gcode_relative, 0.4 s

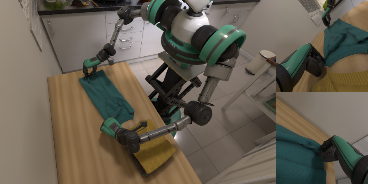R 520 -271 813, 29 -2 -96, 95 -14 29, 0, tips 19 44 122, 22 56 125, 5 47 126, -13 47 122, -27 49 110. L 564 114 793, 9 -36 -93, -20 91 -37, 0, tips 21 -44 80, 19 -40 121, 6 -44 75, -10 -40 66, -22 -39 59. Base. Camera 687 429 1485, -43 -49 -76, -83 55 11

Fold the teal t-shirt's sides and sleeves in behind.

T1 G91 G1 X-4.5 Y-8.7 Z-0.8 A-0.2 B-2.9 C6.1 S0.0
T2 M100 (index) -1.0 -0.7 0.5
